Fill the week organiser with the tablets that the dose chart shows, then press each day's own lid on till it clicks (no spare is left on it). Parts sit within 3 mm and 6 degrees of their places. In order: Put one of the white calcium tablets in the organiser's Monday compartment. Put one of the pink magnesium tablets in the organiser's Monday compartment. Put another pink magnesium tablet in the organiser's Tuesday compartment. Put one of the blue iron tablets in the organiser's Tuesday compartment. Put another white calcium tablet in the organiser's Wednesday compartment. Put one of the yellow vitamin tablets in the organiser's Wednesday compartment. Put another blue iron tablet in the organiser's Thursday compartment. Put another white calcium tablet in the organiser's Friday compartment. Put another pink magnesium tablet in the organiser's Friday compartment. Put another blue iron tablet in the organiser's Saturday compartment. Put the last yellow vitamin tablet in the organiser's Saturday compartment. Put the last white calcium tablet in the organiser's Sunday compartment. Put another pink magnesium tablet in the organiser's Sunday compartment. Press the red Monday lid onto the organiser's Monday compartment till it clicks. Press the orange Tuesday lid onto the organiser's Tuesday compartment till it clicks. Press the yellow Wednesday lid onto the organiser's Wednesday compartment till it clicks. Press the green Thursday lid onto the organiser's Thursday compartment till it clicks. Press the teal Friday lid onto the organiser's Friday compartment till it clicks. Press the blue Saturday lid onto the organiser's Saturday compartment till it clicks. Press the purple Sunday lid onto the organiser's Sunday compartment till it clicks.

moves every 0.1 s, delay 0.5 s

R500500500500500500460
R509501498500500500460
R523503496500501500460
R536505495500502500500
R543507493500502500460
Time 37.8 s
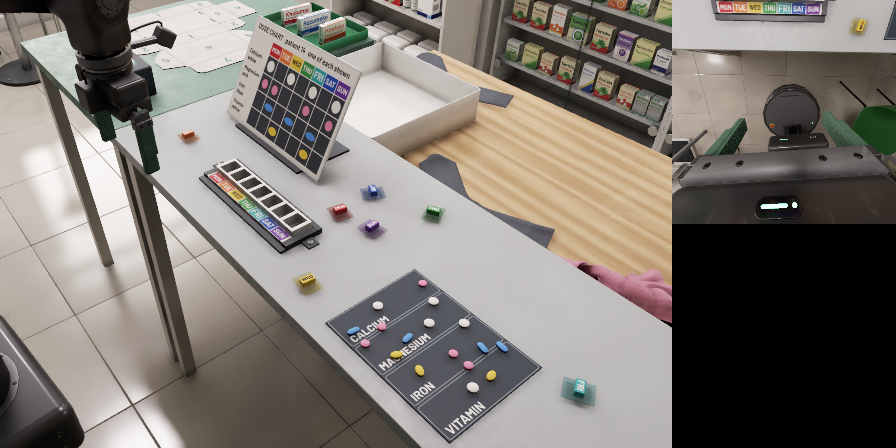C540 R424625443500600500570500429110e371526379

R547508492500503500460
R547509492500503499460
R547510493500503499460
R546511492500503499471
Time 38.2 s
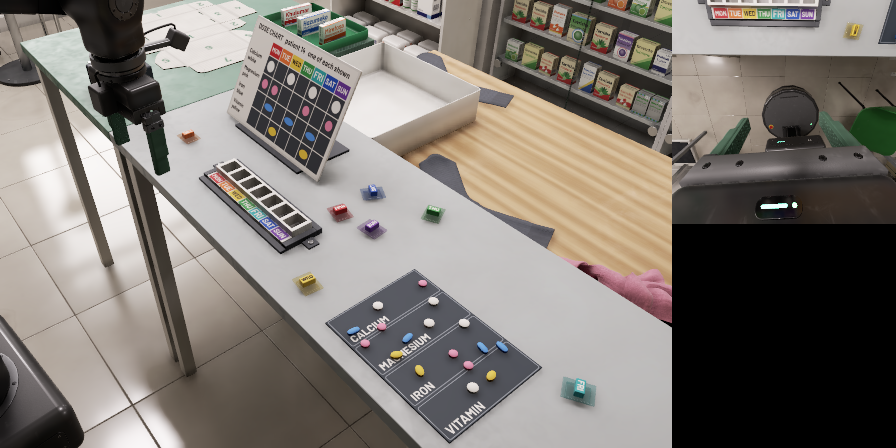C540 R433627442500600500569500428078e375526384

R546512492500503499500
R546513492500503500500
R542513493
R537512494500502499500
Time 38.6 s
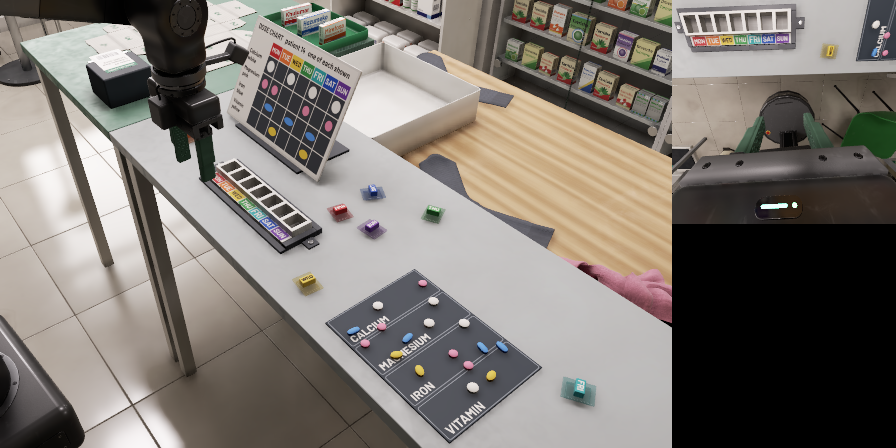C540 R453630439500600500566501425034e386528393

R524507496
R509502498
hold
hold
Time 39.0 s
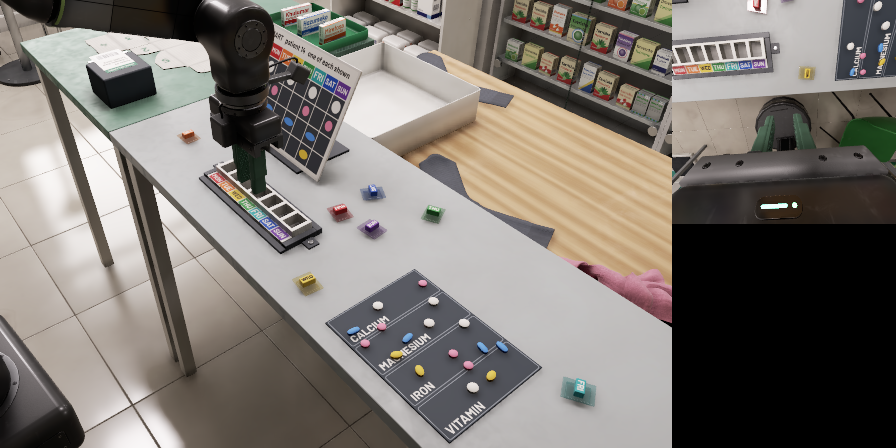C540 R473636436499600500563501422026e400533400

hold
hold
hold
hold
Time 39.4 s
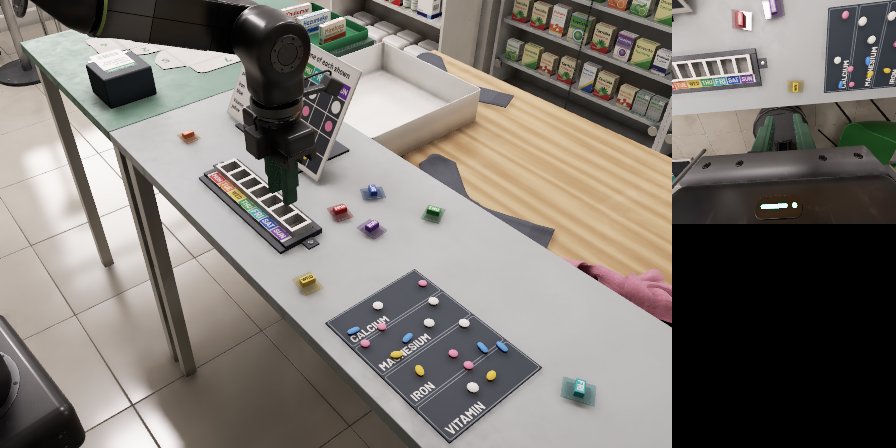C540 R479638435500600500562500422026e405535402

R498499500
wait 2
R501501498500501500500
R511510493500505500500
R523521489500511500500
R532529485500518500500
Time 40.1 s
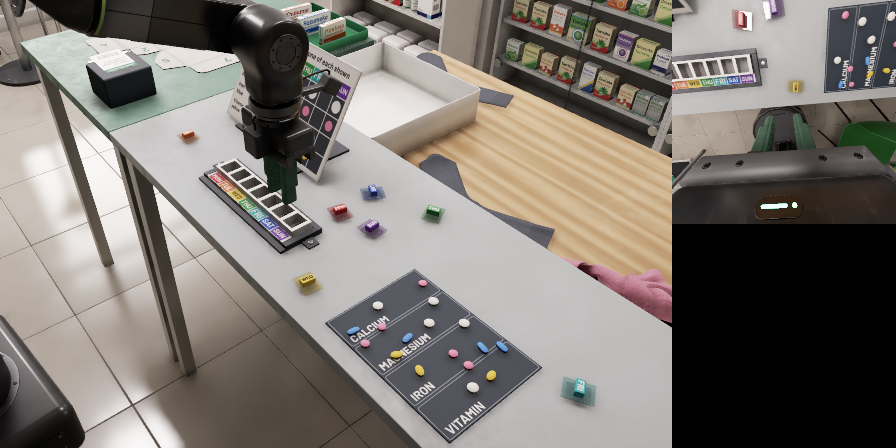C540 R479638435500600500562500422026e405535402

R536533483500524500500
R537535482500526500500
R537535482500526500500
R537534482500526499500
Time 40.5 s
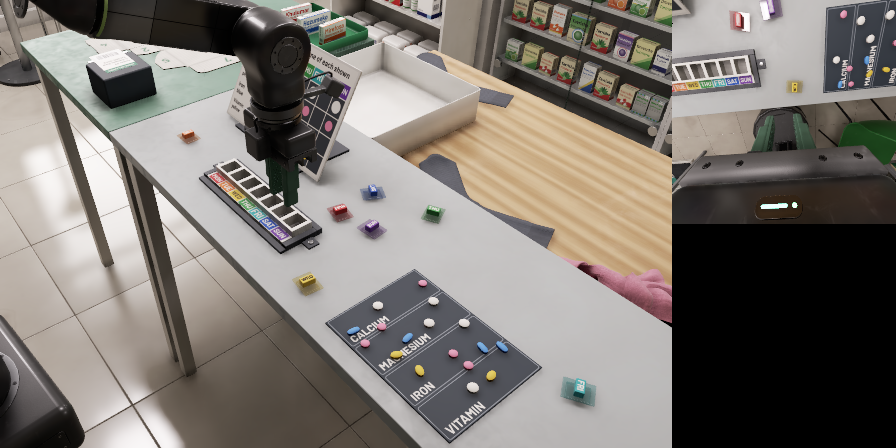C540 R484643433500600500556500417026e410537403

R537534482499525499500
R533531484499520499500
R527525487500514499500
R515513492500508499500
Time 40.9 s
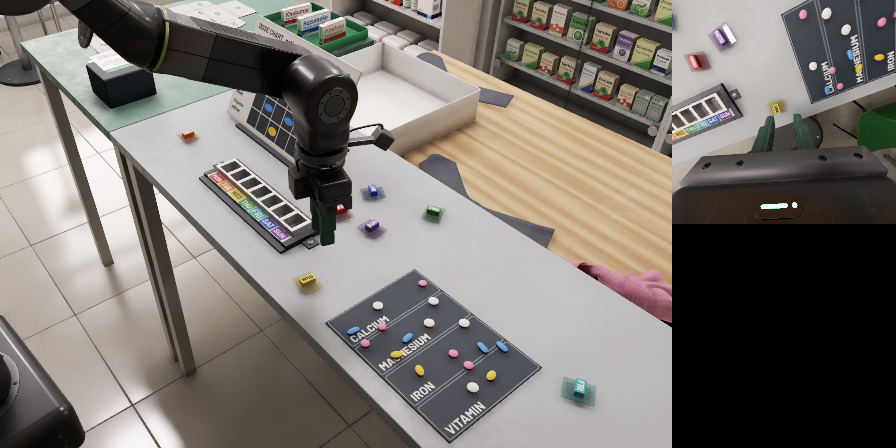C540 R498656426499600500526500404026e427547406

R504504497
hold
hold
R496506501
